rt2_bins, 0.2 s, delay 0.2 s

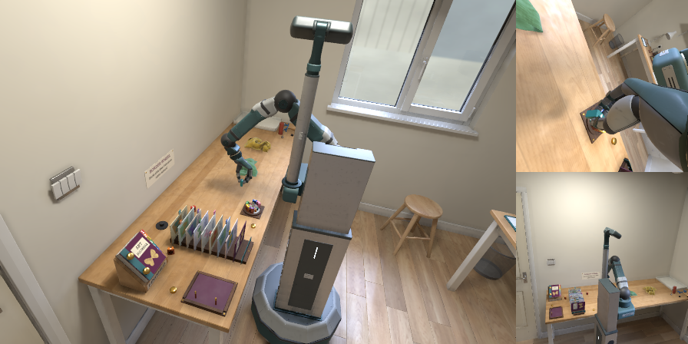R 96 433 132, -28 7 -96, 29 -94 -15, 9, tips 15 35 125, 21 60 125, 4 58 125. Base. Camera -1100 194 967, 84 11 -53, 19 -98 9

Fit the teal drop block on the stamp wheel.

0 128 128 128 128 128 128 255 128 128 128 128 128 128 128 128 128 91 129 120
